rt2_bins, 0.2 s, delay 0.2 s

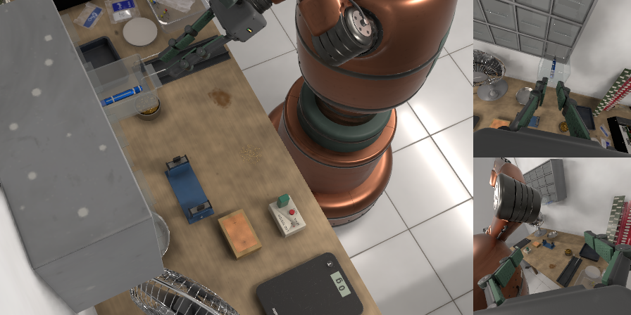R 425 -72 481, 3 97 -23, 100 -2 3, 138. L 368 488 523, 60 59 -54, 70 -71 0, 24. Camera 96 1083 1514, 9 -41 -91, -95 -32 5

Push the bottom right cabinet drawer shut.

0 128 128 128 128 128 128 0 143 143 128 128 128 128 211
